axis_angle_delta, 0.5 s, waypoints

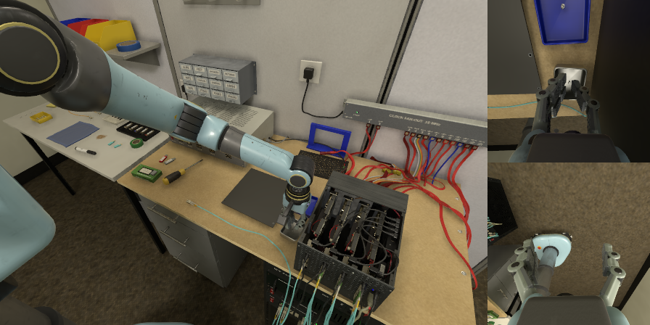R 515 -241 955, 0 0 -100, 0 -100 0, 104. L 302 568 773, 1 0 -100, 100 -9 1, 11. Camera 423 132 1419, -42 63 -65, 86 51 -6

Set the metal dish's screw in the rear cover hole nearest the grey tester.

left position: 0.2 0.0 -1.9; rotation: 0.86 -0.46 0.21 0.2
